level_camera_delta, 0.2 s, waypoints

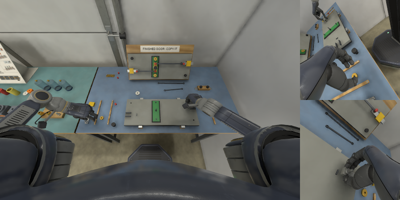R 262 619 320, 0 100 3, -1 -3 100, 15, tips 14 28 125, 23 58 125, 6 58 126, -10 43 56, -22 42 51. L -359 584 204, 0 100 0, -100 0 0, 32, tips 15 -24 124, 24 -70 125, 6 -70 125, -10 -40 66, -22 -39 60. Base. Head 0 60. Camera 692, 0 87 50, 100 0 0

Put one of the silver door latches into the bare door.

R500503499499502497485t501518495i499493498m499489495r500499500l501500500 L499500500500500500501t500500500i500500500m500501500r500500500l500500500 B500500500 E500499
